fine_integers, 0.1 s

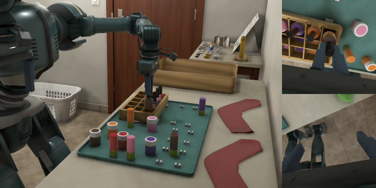R 310 -301 270, 0 0 -100, 0 -100 0, 110. L 390 250 126, 0 0 -100, 17 -99 0, 15. Base. Camera 886 -786 520, -43 84 -33, 89 46 2
31013,-30095,26966,-31414,3,0,11000,39040,25003,12568,-31304,-2628,67,1512,0,0,0

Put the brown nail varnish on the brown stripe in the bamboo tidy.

31006,-30079,26970,-31412,9,-5,11000,39039,25003,11568,-31303,-2624,63,909,-2,0,0
